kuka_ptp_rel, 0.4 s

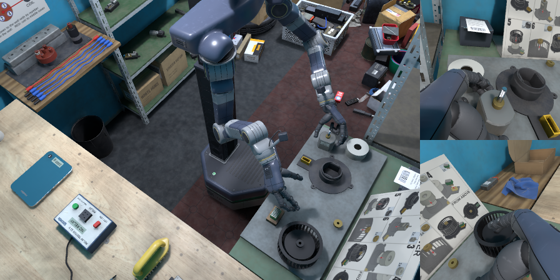R joints 46 19 -17 116 6 -74 64, 513 -409 1067, 73 24 -64, 32 -95 0, 94, tips 15 -8 124, 23 100 126, 7 102 125, -10 40 66, -21 39 59. L joints 34 39 -87 99 16 -44 89, 491 -85 957, 5 -74 -67, -100 -7 0, 73, tips 15 -2 124, 24 -91 125, 6 -90 125, -10 -41 64, -21 -39 57. Torso joints 639. Base. Camera 635 -886 2060, -40 41 -82, 80 59 -10

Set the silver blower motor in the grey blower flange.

R: GRIP(94.4)
L: PTP_REL {A1 -1.28, A2 0.96, A3 0.53, A4 -0.01, A5 0.06, A6 -2.15, A7 0.05}
L: GRIP(72.3)
L: SET_ring({ring_x 0.0, ring_y -0.1, ring_z 1.9})
L: SET_little({little_x 0.3, little_y 0.3, little_z 1.2})
